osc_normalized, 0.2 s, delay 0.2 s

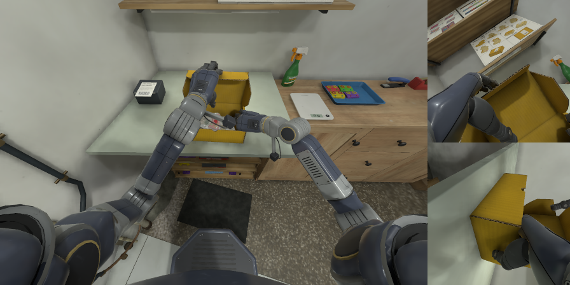R 565 -113 45, 82 1 -57, 1 100 2, 3, tips 12 37 123, 18 55 125, 3 55 125, -12 56 122, -28 51 109. L 561 5 210, 76 -20 -62, -60 16 -78, 96, tips 16 13 123, 21 -97 126, 4 -106 126, -13 -107 122, -28 -103 103. Base. Camera 103 2 507, 60 1 -80, 2 -100 0

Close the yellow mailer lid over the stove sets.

[0.002, 0.000, -0.001, 0.000, 0.000, 0.000, 1.00, 0.000, 0.000, 0.000, 0.000, 0.000, 0.000, 0.000, 0.000, 0.000, 0.000, 0.000, 0.000, 0.000, 0.000, 0.000, 0.015, -0.002, 0.025, -0.003, 0.011, 0.000, -1.00, 0.000, 0.000, 0.000, 0.001, -0.036, -0.008, 0.000, 0.000, 0.000, 0.000, 0.000, 0.000, 0.000, 0.000, 0.000, 0.000, 0.000, 0.000]
